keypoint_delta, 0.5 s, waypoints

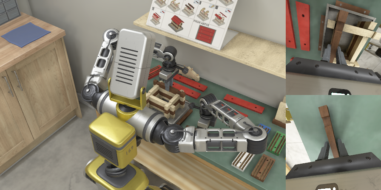R 247 1176 1034, 0 100 0, 48 0 88, 28. L 89 1080 1271, 0 100 0, -62 0 -79, 17. Base. Camera 1198, -3 66 75, 100 4 0

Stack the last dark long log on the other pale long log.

R500498500513499525487499475 L500498501493500489507500507 B500500501
